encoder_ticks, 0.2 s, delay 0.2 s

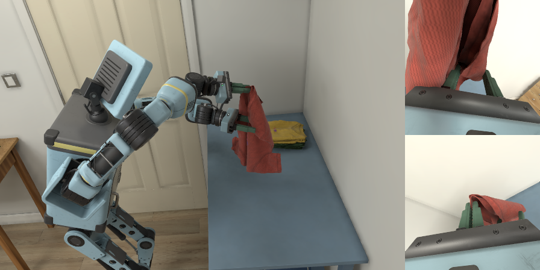R joints 155 7 -112 81 -116 49 -64, 648 53 543, 92 25 -30, 5 -84 -55, 4. L joints 100 24 -70 100 14 -59 64, 671 23 395, 94 -32 -15, -33 -95 0, 50. Torso joints 452. Base. Camera 556 -1100 1157, -7 82 -57, 99 1 -11
3809,2123,769,2966,730,2601,1322,4,3188,2324,1254,3184,2204,1380,2781,50,452,0,0,2048

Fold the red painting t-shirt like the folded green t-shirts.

3809,2123,769,2966,730,2601,1321,3,3186,2326,1254,3185,2205,1383,2781,53,452,0,0,2048
